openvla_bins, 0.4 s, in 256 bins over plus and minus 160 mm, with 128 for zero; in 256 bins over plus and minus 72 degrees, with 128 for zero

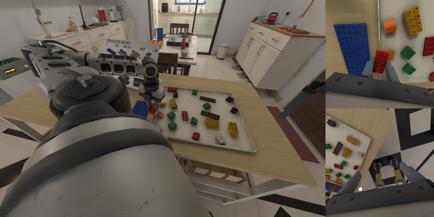R 307 50 208, 0 71 70, 47 62 -63, 110. L -48 -4 550, 0 71 70, 90 30 -31, 31. Base. Head 62 44. Camera 445, 0 -71 -70

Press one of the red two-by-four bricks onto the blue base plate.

128 128 128 128 128 128 255 67 151 113 128 113 113 1 128 128 128 128 128
